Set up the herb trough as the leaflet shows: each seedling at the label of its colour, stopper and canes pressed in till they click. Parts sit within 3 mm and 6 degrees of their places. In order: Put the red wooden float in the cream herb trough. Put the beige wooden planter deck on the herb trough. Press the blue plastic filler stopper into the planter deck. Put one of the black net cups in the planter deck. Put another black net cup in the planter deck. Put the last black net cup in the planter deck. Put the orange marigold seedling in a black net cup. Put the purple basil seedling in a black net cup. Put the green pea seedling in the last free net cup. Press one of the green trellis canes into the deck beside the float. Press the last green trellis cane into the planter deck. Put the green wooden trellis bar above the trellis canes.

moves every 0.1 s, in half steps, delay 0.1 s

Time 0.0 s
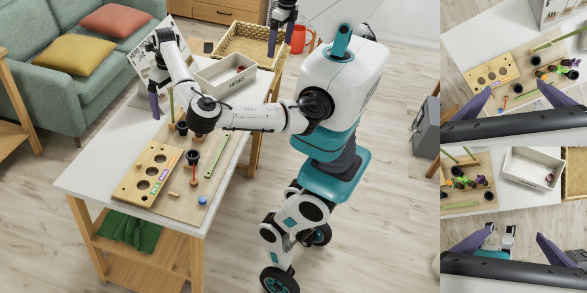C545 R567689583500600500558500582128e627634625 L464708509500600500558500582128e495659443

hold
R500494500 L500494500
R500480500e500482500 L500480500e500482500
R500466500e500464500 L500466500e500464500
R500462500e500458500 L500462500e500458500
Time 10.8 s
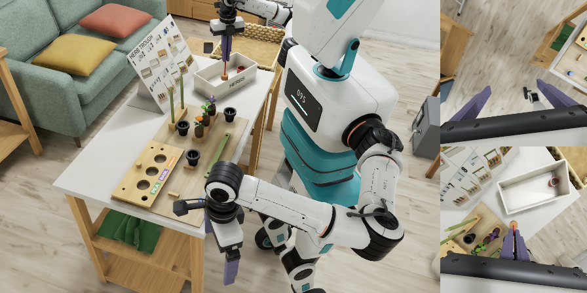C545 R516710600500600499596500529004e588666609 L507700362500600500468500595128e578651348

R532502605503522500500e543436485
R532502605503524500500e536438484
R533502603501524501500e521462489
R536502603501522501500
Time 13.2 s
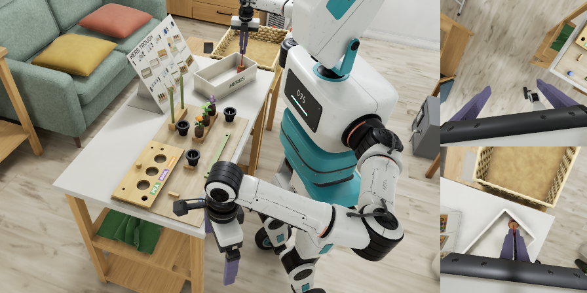C545 R538739658500600500599500484004e592663608 L507700362500600500468500595128e578650348

R500522500
R500518500
R500510500
hold
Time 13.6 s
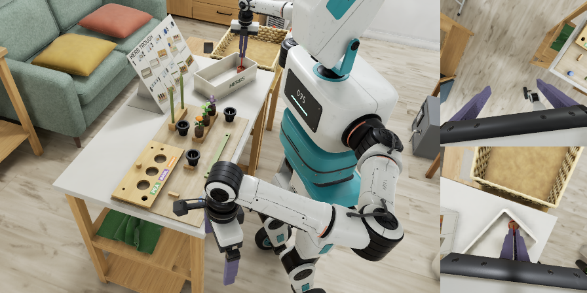C545 R537743658500600500599500484004e592665608 L507700362500600500468500595128e578650348

hold
R500500500500500500522
hold
hold
hold
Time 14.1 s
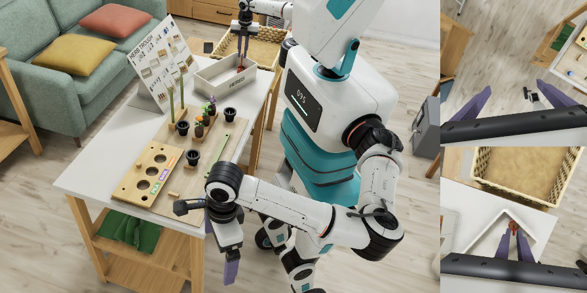C545 R537743658500600500599500484026e592665608 L507700362500600500468500595128e578650348

hold
hold
R494496465
R487494428500502500524e538496488
R482490407e538494486
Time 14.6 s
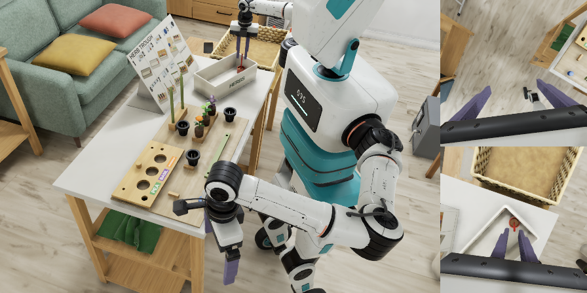C545 R536743651500600500599500484026e596664606 L507700363500600500468500595128e578650348

R477488398500504500500e535490486
R474490395e522490491
R470488397497502500500e510492495
R466488395497502500500e500496500
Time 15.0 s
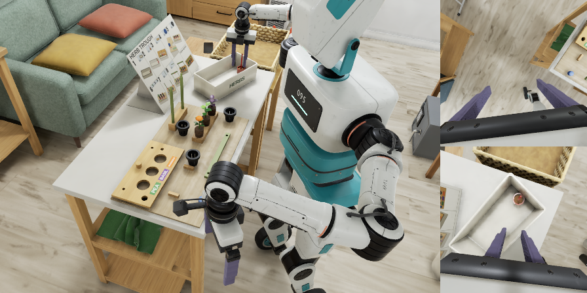C545 R531740629500600501598500482050e601662604 L507700362500600500468500595128e578650348

R463490395497504500500e487498505
R459490397e478500509
R459490400497502500500
R456490400499502499500
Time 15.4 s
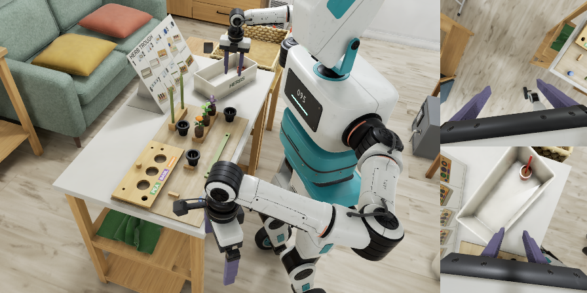C545 R522738607500600500598500479050e597661606 L507699363500600500468500595128e578650348

R452490402500502500500
R449488402499502501500e437508518
R448488403497504500500e424510517
R445488406e410508515
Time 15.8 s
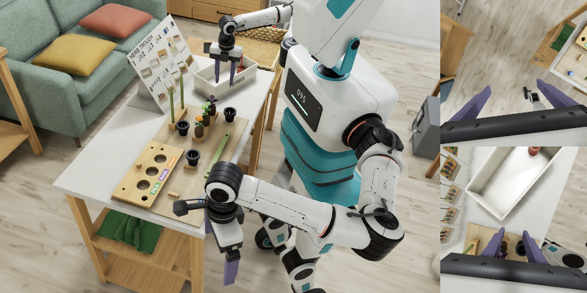C545 R512735585500600500597500477050e582662610 L507700362500600500468500595128e578650348

R444490408499502501500e403510509
R441490408499502501500
R439490409500504500500
R438492411
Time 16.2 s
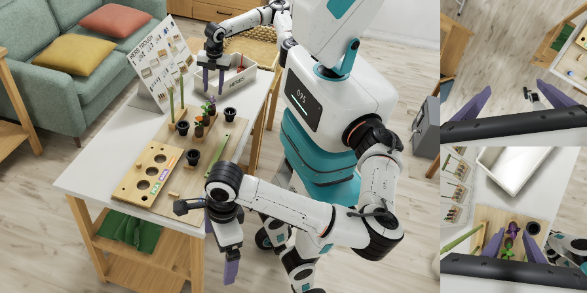C545 R499733565500600501597500475050e559663610 L507700363500600500468500595128e578650348

R438498411499502501500
R437500412499502501500
R434500415499502501500
R431502415499502501500
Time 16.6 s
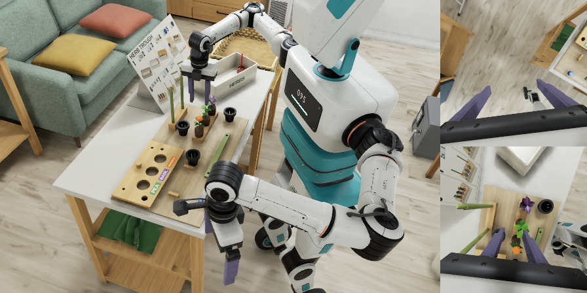C545 R483733544500600501596500473050e534665602 L507700362500600500468500595128e578650348

R431506415499504501500
R431508415e412502436
R430512417499502501500
R430520420499502501500
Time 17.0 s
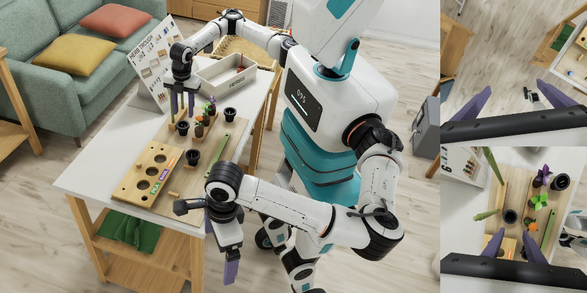C545 R468735525501600500596499471050e514666588 L507700362500600500468500595128e578650348

R433532422499502501500
R432536424500502503500
R432538424500502503500
R432538424500502503500
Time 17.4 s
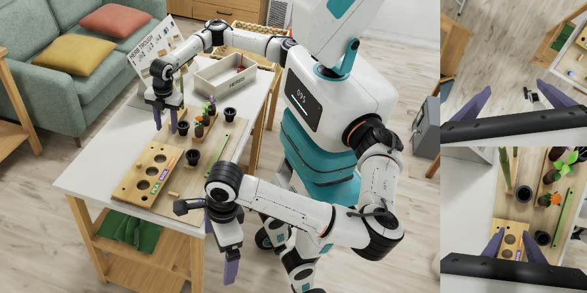C545 R454743508501600500595499469050e501670569 L507700362500600500468500595128e578650348

R430536425499502501500
R429536427499502501500
R430536428500502503500
R439532436499502504500
